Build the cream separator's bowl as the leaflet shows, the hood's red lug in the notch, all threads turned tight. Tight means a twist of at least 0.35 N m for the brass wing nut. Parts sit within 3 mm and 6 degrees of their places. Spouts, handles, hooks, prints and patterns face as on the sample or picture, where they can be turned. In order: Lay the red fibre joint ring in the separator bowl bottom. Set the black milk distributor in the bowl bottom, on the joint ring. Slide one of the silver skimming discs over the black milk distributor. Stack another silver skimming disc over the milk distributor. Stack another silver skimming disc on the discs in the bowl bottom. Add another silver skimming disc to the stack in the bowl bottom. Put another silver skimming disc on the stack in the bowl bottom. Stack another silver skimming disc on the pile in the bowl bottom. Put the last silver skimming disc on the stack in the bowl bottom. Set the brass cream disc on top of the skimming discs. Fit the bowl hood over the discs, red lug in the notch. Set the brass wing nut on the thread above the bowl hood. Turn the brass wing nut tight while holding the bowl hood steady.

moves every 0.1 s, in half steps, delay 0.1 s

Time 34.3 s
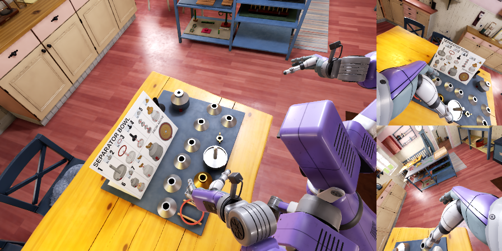C557 R586646405422552534555530578096t515488623i521606624m504606625r487607622e678641374 L502650299513565575593466513096t515512623i521394624m504394625r487393622e540643200

hold
R500496500 L500496500
R501484498e503482492 L501484498e507482498
R504468498e506464487 L502468497e512464497
R504454498502500501500e507452485 L504454498502500501500e514452498
R501446498e505448484 L503446500e514446501
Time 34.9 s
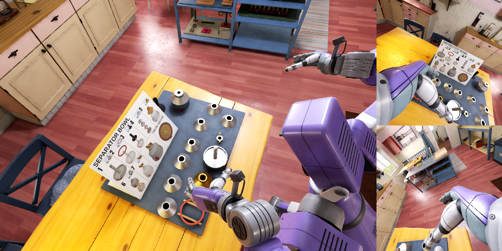C557 R587641405422552534555530578096t515488623i521606624m504606625r487607622e679637372 L502645298513565575593466513096t515512623i521394624m504394625r487393622e541639200

R500448500e504446485 L500446500e513446503
R500458500e503452490 L500456500e510452500
R501458498e505454491 L500458500e510454497
R501462498e506454492 L501464498e508454496
R501462498e506452492 L501462498e510452497
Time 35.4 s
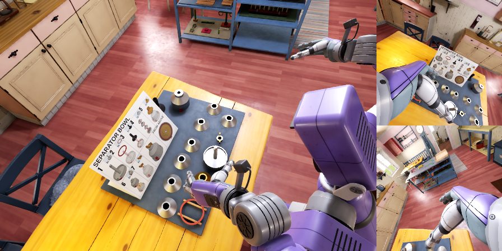C557 R587627405422552535554530578096t515488623i521606624m504606625r487607622e680624369 L503632298513564576593466513096t515512623i521394624m504394625r487393622e545625200

R500460500e505450491 L500460500e510452497
R500460500e505448491 L500460500e510450497
R499462502e506446492 L499462502e510448497
R498470503e505446494 L496470502e508448499
R495482503e504450495 L495484503e507454498
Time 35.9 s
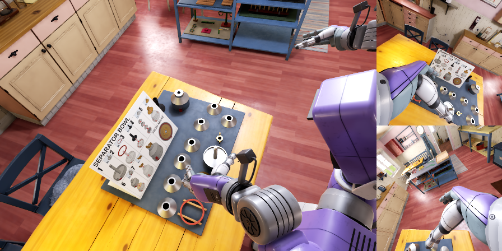C557 R587617405422552535554530578096t515488623i521606624m504606625r487607622e681609366 L503621298513564576593466513096t515512623i521394624m504394625r487393622e547611200

R495498503498500499500 L495500503498500499500
R496506502 L496506502
hold
hold
hold
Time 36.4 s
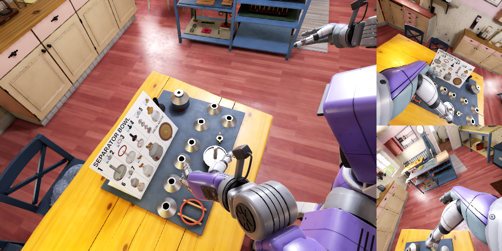C557 R586616405422553534555530578096t515488623i521606624m504606625r487607622e681603366 L502621299513565575593466513096t515512623i521394624m504394625r487393622e548605200

hold
Li499500500m500508500r500503501
Li497500500m500530494r500525500
Li495500500m501553474r501555484
Li495500500m502551453r502559458
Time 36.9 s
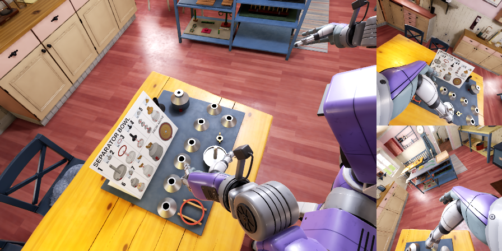C557 R586616405422553534555530578096t515488623i521606624m504606625r487607622e682603366 L502620299513565575593466513092t515512623i519394624m504415623r487409623e548605200

Lm502530457r503538446
Lr502512464
L500500500r501502484
Lm500501498r500500495
L500504500t500498501i500508502
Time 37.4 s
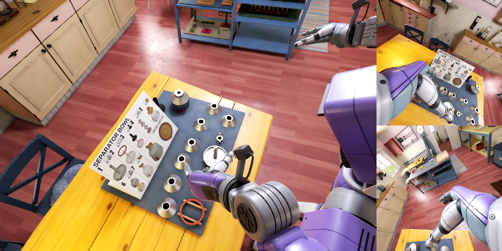C557 R586616405422552534555530578096t515488623i521606624m504606625r487607622e682603366 L502620299513565575593466513072t515512623i515395624m506456575r490460568e548605200

L498520496499502502500t500492502i500514502
L495542493496506505500t500488501i500516501
L493568489494510508500t500487501i500512500
L493586487493512509500i500510500
L492596484493512509500t500495499i500512500
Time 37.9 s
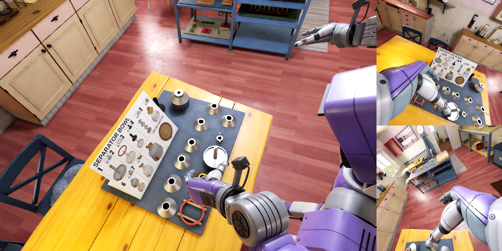C557 R586616405422552534555530578096t515488623i521606624m504606625r487607622e682603366 L501632297514568572595470509049t515499626i515413625m506457575r490459566e546610197

L492596484491512511500t500497498i500512500
L492600484493512512500t500492499i500511500
L492598484493512512500t500490500i500512500
L492596484491512511500t500489500i500511500
L492600484491512511500t500489500i500506500e494566482
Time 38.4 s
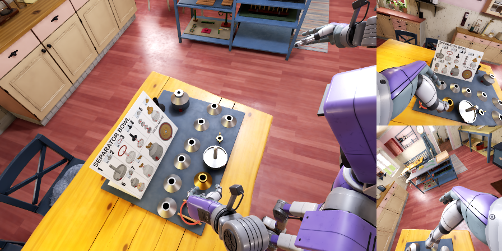C557 R586616405422552534554530578096t515488623i521606624m504606625r487607622e682603366 L498659292515574565598481499030t515488624i515431626m506457574r490459566e539629190

L494596485491512511500t500490500i500504500e514512488
L495598483491512511500t500489500e520488491
L495600481490512510500t500496500
L494600482491512511500t500491498i501511497m500500499r500500499
L492600484491512511500t500498500i500500499m500499500r500501500
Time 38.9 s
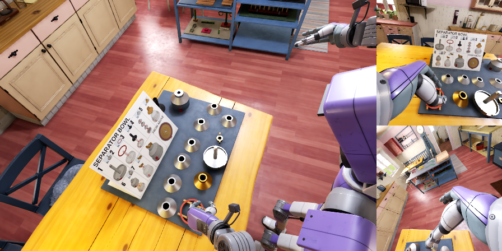C557 R587616405422552534555530578096t515488623i521606624m504606625r487607622e682603366 L497687288515581557599491488013t515475625i515437626m506457574r490459566e541636187

L492598484491512511500t500497499i500501499
L492592484493512509500t501490497i501507497m500500498r500500498
L494590485493512509500t502480494i503518493m500500497r500500497
L494568488494508508500i503517493m500500497r500500497
L496544492495504506500t499508503i498488504m500500502r500500502
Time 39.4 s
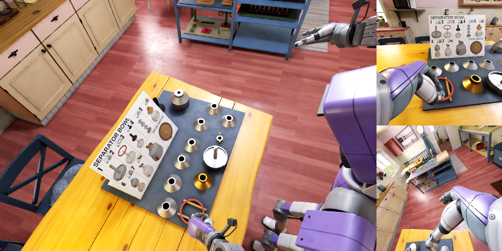C557 R586616405422552534555530578096t515488623i521606624m504606625r487607622e682603366 L495712283513586550597498477000t516461621i517450621m506456572r490460564e537643187

L498524496m500500502
Lt499509503
L500500500500500500500m500500501
hold
hold
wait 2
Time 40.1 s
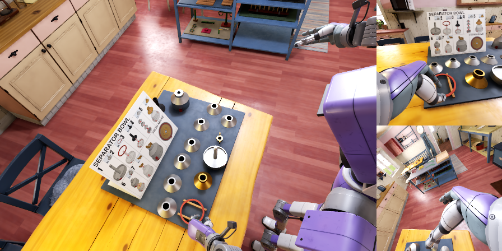C557 R586616405422552534555530578096t515488623i521606624m504606625r487607622e682603366 L495717282512587548597500476009t515471624i515437625m506456575r490460566e536646188

L499512507
L500526513
L503536515
L503540515
L503536515
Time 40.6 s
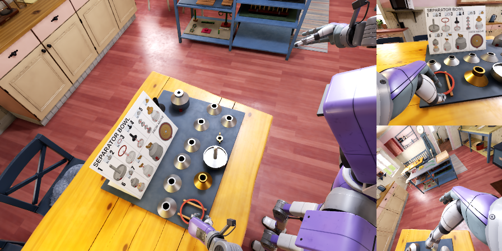C557 R586616405422552534555530578096t515488623i521606624m504606625r487607622e682603366 L495723285512587549597500476009t515471624i515437625m506456575r490460566e534651189

L503526512
L502514507
hold
hold
L500500500
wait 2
Lt500494500i501504500
hold
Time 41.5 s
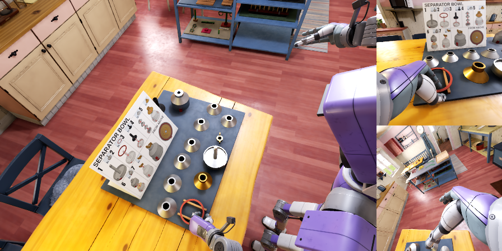C557 R586616405422552534555530578096t515488623i521606624m504606625r487607622e682603366 L495728287512587548597500476009t515471624i515437625m506456575r490460566e532658190

Li500505500
Lt500498499i500502499
Lt500494498i500506498m500500498r500500498
Lt500499500i500501500m500501500r499500500
Lt500496499i500503499m500501499r500500499
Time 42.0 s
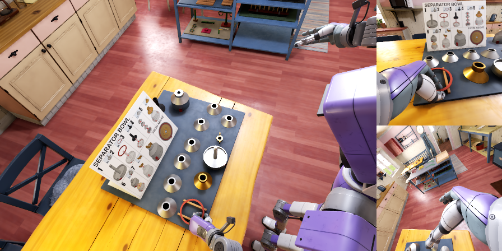C557 R586616405422552534555530578096t515488623i521606624m504606625r487607622e682603366 L495728287512587548597500476000t515464624i516443624m506456574r490460566e532658190

Lt501495499i501505499m500500497r500500497
Lm500500497
Lt500496499m500500497r500500497
L500490500t500495499m500500497r500500497
L502474501m500500497
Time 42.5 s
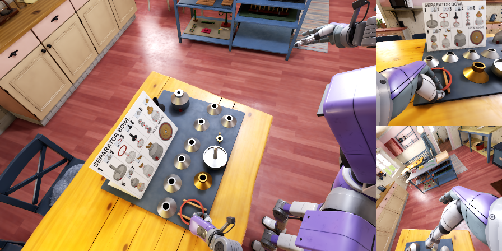C557 R586616405422552534555530578096t515488623i521606624m504606625r487607622e682603366 L495727287512587548597500476000t516462624i517445625m506456571r490460562e532658190

L507456513500504503500i500505498m500500497r500499497
L516446531500508503500t500494498m500500497
L524440547500510503500
L530434559502514504500i501505499m500500497r500499499
L536432567503516505500
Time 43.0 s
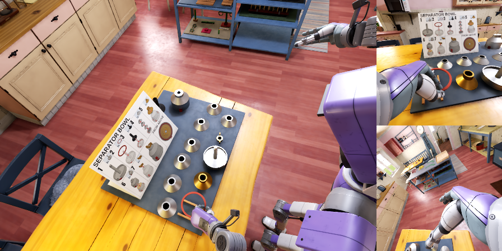C557 R587616405422552534555530578096t515488623i521606624m504606625r487607622e682603366 L498715293513587548596502471000t515462624i516445625m507456566r490459558e531657191

L538434571502514504500
L538440574502514504500e454564561
L542448582503516505500t501497499i500504498m500499501e448566581
L546462587503518505500t501498500i500503499m500500502r500500501e449566600
L549478593502516504500t501499500i500502500m500500503r500501502e452564612
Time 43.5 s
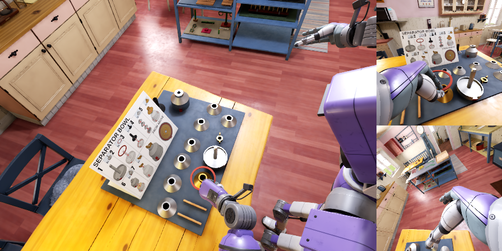C557 R586616405422552534555530578096t515488623i521606624m504606625r487607622e682603366 L509698313515586548591507458000t515461624i516445625m507456565r490458558e520673205

L546490590503514505500t501496499i501504499e463552611
L547502589503514505500t500497499i500503499e475546608
L541508576503512502500i501504499r500500501
L529506556503510502500i500503499m500500501r500500501
R500500500 L517504534t500498500i500502500m500500502r500500502
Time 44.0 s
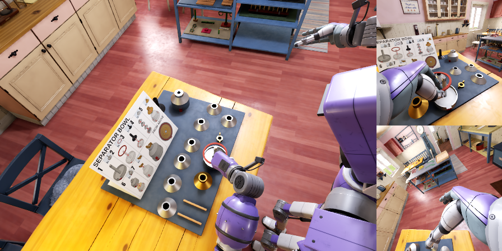C557 R586616405422552534555530578096t515488623i521606624m504606625r487607622e682603366 L521696337519586547583511446000t516462624i516444625m507456568r490459560e511687234

hold
Lt500499500m500500502r500500502
Li500502499m500500502
Lr500501502
Li500501499m500500502
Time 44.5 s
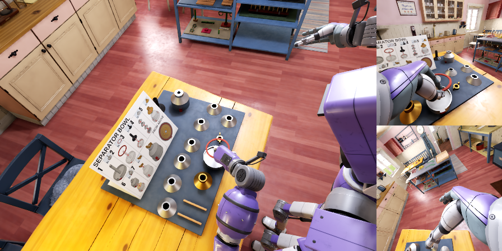C557 R586616405422552534555530578096t515488623i521606624m504606625r487607622e682603366 L523697341519586547582512444000t515463625i516444626m507456570r490459562e511689239

hold
Lr500500501
hold
L500512500502502504500
L499534502505504509500
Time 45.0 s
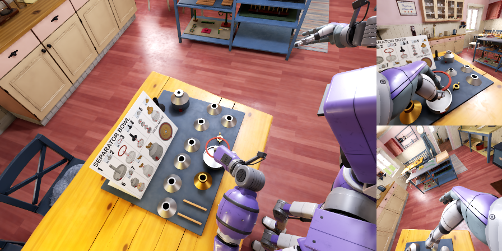C557 R586616405422552534555530578096t515488623i521606624m504606625r487607622e682603366 L523697341519586548582512444000t515463625i516444625m507456572r490460564e511689239

L496558502510506516500m500500501
L494578501514506521500
L496582499514508524500e540538453
L497578500514508524500e538532459
L497564500510506516500
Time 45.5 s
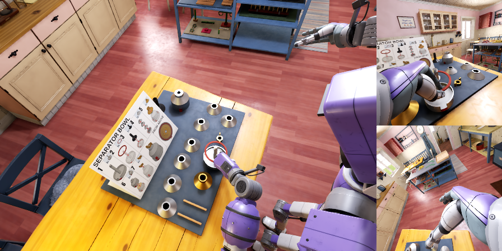C557 R586616405422552534555530578096t515488623i521606624m504606625r487607622e682603366 L522713342508583554575530442000t515463625i516444625m507456573r490460564e518697229

L500546500
L500528500498500499500
L499516502495500493500
L496508502490500487500
L496504502485500478500
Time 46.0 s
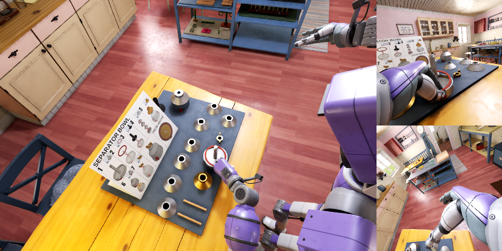C557 R587616405422552534555530578096t515488623i521606624m504606625r487607622e682603366 L521724342506582557572536441000t516462624i516444625m507456573r490460564e523701226

L495504503483500476500
L498502503487500482500
L499502502492500488500
hold
Lt499500500
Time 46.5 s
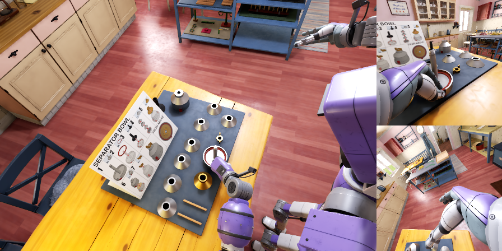C557 R586616405422553534555530578096t515488623i521606624m504606625r487607622e682603366 L521725342521586547577516438000t516462624i516443625m507456573r490460564e518697230

hold
hold
Li500501500
Lt501500500i500499500
Lt501501500
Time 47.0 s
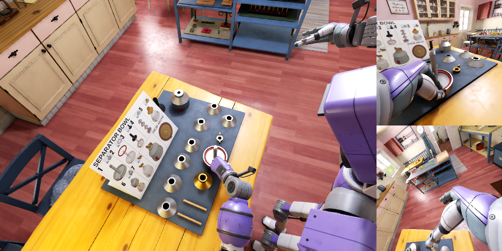C557 R586616405422552534555530578096t515488623i521606624m504606625r487607622e682603366 L521725342521586546576515437000t515463625i516444625m507456573r490460564e518697230

Lt501502500i500498500
Lt500503500i500497500
Lt499505500i499495500
Lm500500501r500500501
hold
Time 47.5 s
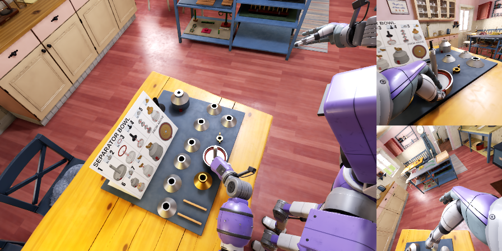C557 R586616405422552534555530578096t515488623i521606624m504606625r487607622e682603366 L521725342521586547576515437002t516466625i516440625m507456573r490460564e518697230

Li500499500r500500501
Lr500500501
L501492498
L502476497
L506454492e484476500
L511436483
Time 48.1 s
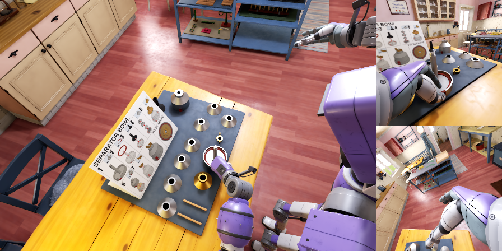C557 R586616405422552534555530578096t515488623i521606624m504606625r487607622e682603366 L521722342521586547577515438006t515468625i515438625m507456574r490460566e517696230

L514430473
L515432466
L513446467
L510462475
L507478485
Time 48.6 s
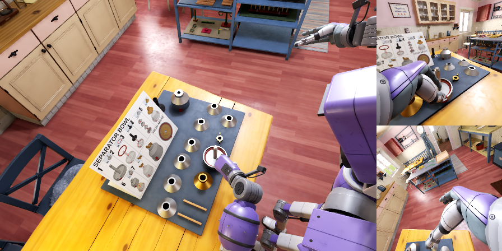C557 R586616405422552534555530578096t515488623i521606624m504606625r487607622e682603366 L525705335520586547577516438006t515468625i515438625m507456574r490460566e514687226

hold
hold
hold
B500499501
B500496505
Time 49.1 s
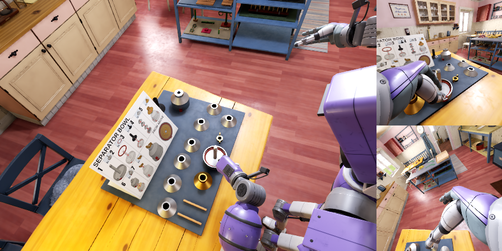C557 R586616405422552534555530578096t515488623i521606624m504606625r487607622e682603366 L526702333521586547577515438006t515468625i515438625m507456574r490460566e513686225

B500491512
B501486518
B501482523
B501478528
B502475534
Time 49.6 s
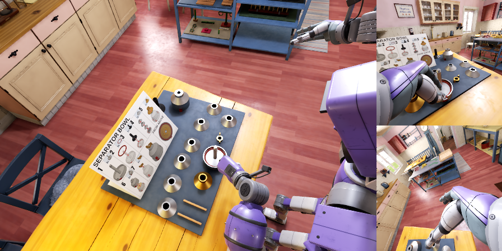C557 R583616409420552529550530581096t515488623i521606624m504606625r487607622e680603374 L526702333518586548580515442006t515468625i515438625m507456574r490460566e519686224

B502471538
B502469541
B502467544
B503465547
B503464547
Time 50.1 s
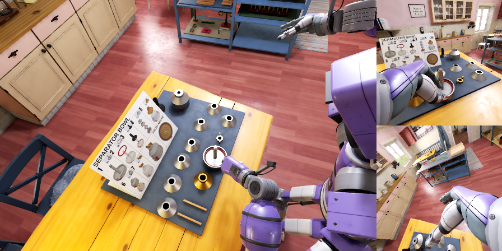C557 R572616417417552517537530588096t515488623i521606624m504606625r487607622e674603397 L528702334510586550588515455006t515468625i515438625m507456574r490460566e537686225

B503463548
B503463548
B503464548
B503465546
B502466545
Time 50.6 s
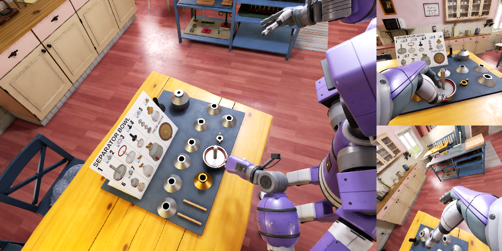C557 R557616426415552501520530593096t515488623i521606624m504606625r487607622e662603424 L530702335501586551595515472006t515468625i515438625m507456574r490460566e558686230

B502468542
B502471539
B502474534
B501478530
B501482525
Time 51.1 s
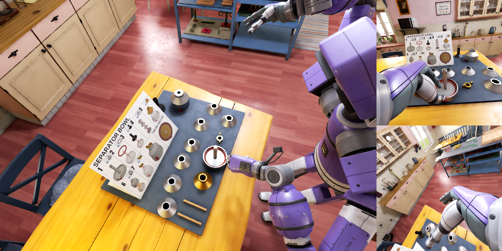C557 R545616430416553489506530595096t515488623i521606624m504606625r487607622e647603444 L531702337493586551598515487006t515468625i515438625m507456574r490460566e575686237

B501486519
B501490512
B500495506
hold
hold
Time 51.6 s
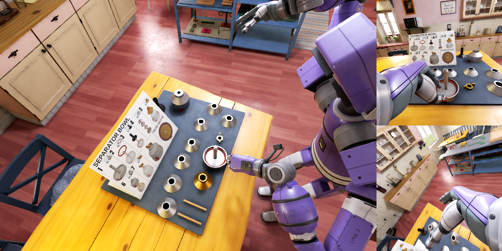C557 R540616431416553484501530595096t515488623i521606624m504606625r487607622e641603452 L531702337491586550598515492006t515468625i515438625m507456574r490460566e582686241

hold
hold
hold
Rm500499500
Ri498500500m500485500r500492501
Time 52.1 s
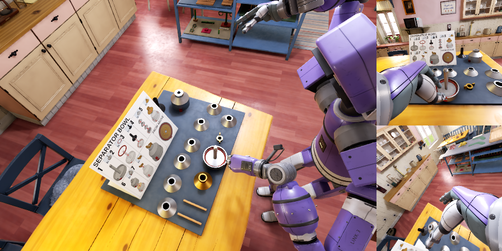C557 R540616431416552484501530595096t515488623i521606624m504606625r487607622e641603452 L531702337491586550598515492006t515468625i515438625m507456574r490460566e582686240

Ri496500500m500453485r500462496
Ri495500500m501445465r502437471
Rm502458453r502446450
Ri498500500m502482464r503472454
Rr501495472
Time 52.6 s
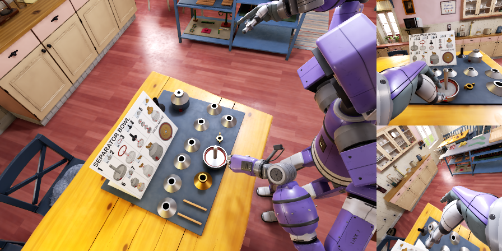C557 R540616431416552484501530595072t515488623i516604624m505546585r489541584e641603452 L531702337491586550598515492006t515468625i515438625m507456574r490460566e582686240

Rr500500490
Rr500501495
R498512503503496500500t500505501i500495501m500500499 L496492492503498500500
R494532511506490499500t500511501i500489501 L491480480506492499500
R485556519507480501500t500512501i500489501 L482464465511484499500
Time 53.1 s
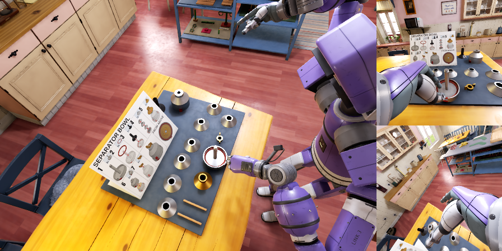C557 R540618431417553483499529596067t515491624i516602625m506544575r490540566e641604453 L530701335490585551599515493006t515468625i515438625m507456574r490460566e582685240

R476580527510472500500t500513500i500488500 L473450450515478497500
R469592529512468497500t500512500i500487500 L469440442518476497500
R463592527514466498500t500513500i500487500e488588547 L467436438518474497500
R457590522516466500500t500503500i500498500e496566530 L466436437518474497500
R451590520517464498500t500513499i500489499m500500499r500500499e496544518 L464434436520472498500
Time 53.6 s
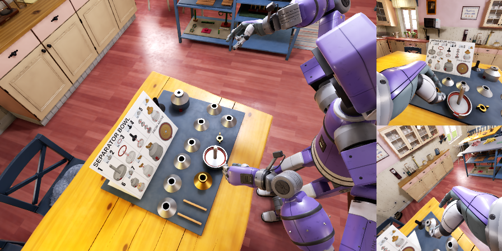C557 R532640437425556466471519594037t515510624i516582625m506544574r490540566e638625467 L522686321480577560598512517006t515468625i515438625m507456574r490460566e589677233

R447584519514468498500t500501500i500498500m500499500r500500501 L467436438520472498500
R441584520511470499500t500503500i500495500m500500501r500500501 L466436437520472498500
R435578517511476499500t500505500i500494500m500500501r501500500 L466436440517474498500
R429576512507486501500t501520496i502479496m500500497r500500497 L469440442517476498500
R420576508504492501500t500501500i499500500m500500499r500500499 L473448450517478498500
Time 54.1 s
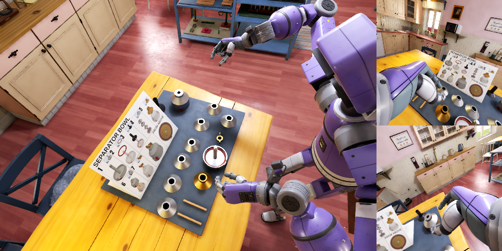C557 R516663441437562453446508584026t515518624i516574625m506543575r490540566e631635472 L513668304466566566590504542006t515468625i515438625m507456574r490460566e595668228

R417570505504492501500i499507501 L480464464511484499500
R412564504504494501500m500500502r500500502 L488480480506490499500
R408560501503494502500r500500501 L496490492
R406554497502494501500 L498498499e501492498
R404548495502494501500
